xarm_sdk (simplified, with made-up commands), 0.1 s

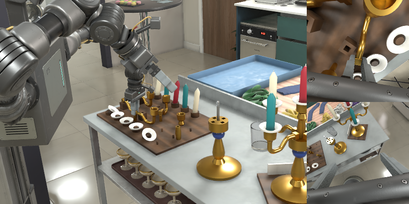R 497 -277 525, 55 30 -78, 39 -92 -8, 110. L 319 561 64, -9 5 -99, -50 -86 0, 17. Camera 541 -1300 889, -6 92 -39, 100 4 -7
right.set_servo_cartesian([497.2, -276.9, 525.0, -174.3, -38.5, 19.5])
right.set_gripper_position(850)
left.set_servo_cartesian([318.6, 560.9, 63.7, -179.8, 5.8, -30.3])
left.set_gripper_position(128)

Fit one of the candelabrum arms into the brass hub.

right.set_servo_cartesian([497.3, -277.0, 525.0, -174.3, -38.5, 19.5])
left.set_servo_cartesian([318.8, 560.8, 69.4, -179.9, 6.0, -30.3])
left.set_gripper_position(74)
